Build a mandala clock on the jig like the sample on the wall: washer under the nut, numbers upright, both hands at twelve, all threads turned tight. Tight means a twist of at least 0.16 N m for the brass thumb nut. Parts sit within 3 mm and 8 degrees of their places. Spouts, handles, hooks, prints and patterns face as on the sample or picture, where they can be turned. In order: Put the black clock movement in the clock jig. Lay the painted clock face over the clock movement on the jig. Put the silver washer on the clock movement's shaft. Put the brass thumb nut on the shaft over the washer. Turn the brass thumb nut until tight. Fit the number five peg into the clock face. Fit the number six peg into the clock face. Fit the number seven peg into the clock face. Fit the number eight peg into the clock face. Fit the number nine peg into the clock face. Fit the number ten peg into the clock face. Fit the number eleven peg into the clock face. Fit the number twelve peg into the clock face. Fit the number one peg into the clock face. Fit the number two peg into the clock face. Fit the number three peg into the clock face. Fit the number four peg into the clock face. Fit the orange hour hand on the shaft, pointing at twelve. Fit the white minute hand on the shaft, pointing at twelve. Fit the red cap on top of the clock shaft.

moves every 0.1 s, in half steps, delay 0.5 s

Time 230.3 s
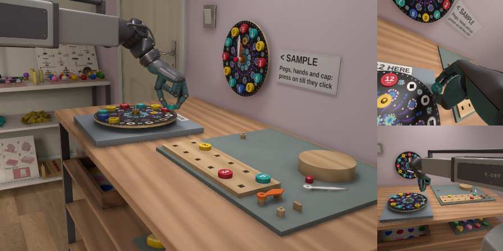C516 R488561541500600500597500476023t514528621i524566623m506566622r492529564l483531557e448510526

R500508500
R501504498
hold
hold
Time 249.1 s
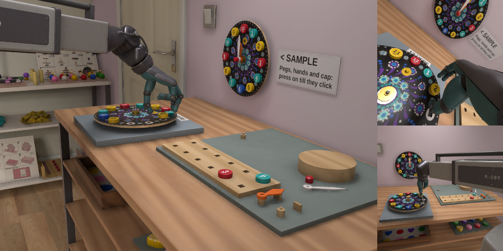C516 R481565539503600501592497539060t515510622i524584623m506585623r491531578l482532570e443513503

R485494515498582499500
R484494517495582496500
R485494515489574495500
R490494513487556495500
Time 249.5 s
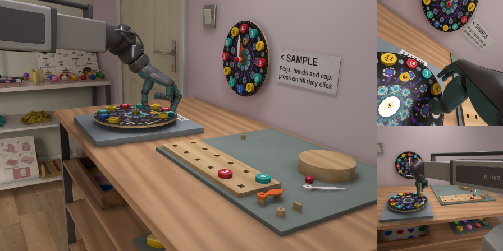C516 R479564540502600500599498513060t515510622i524584623m506585623r491532578l482532570e440513509

R494498508488536497500
R498500506492518499500
hold
hold
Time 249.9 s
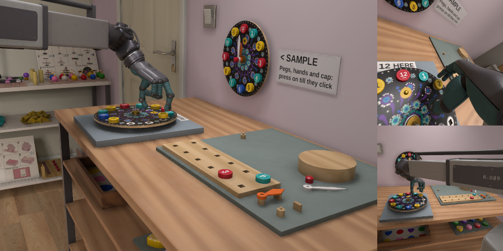C516 R476563544504600498590496456060t515510622i524584623m506585623r491532578l482532570e438512528

hold
hold
R501506498496498498500
R500512500493498497500
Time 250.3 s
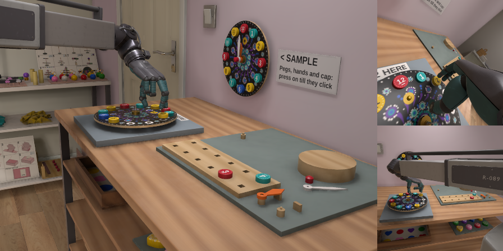C516 R475563545504599490577490437060t515510622i524584623m506585623r491532578l482532570e439514541

R499518502491500496500
R499520502491500496500
R501516498
R503510499496500498500
R503508499
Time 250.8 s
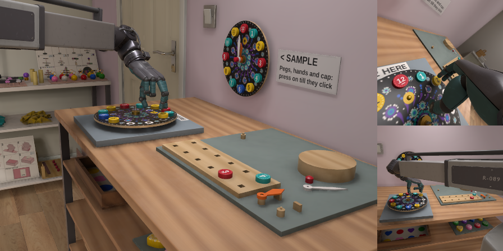C516 R474564545505599488578488438060t515510622i524584623m506585623r491532578l482532570e439515542

R501512498
R501524498509500510500
R502536501517502520500i499500500
R502536501514502519500t500499501
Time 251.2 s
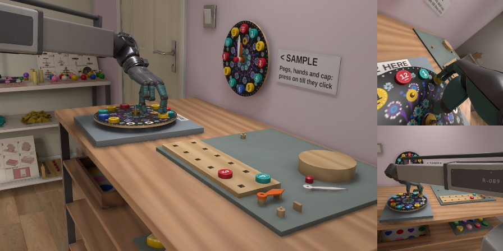C516 R474567545507598483577483439060t515510622i524584623m506585623r491532578l482532570e437519545

R499532502
R498534504t501496502i500497501m501496501
R498534504t502494502i500496501
R497534503i500495501m501494501
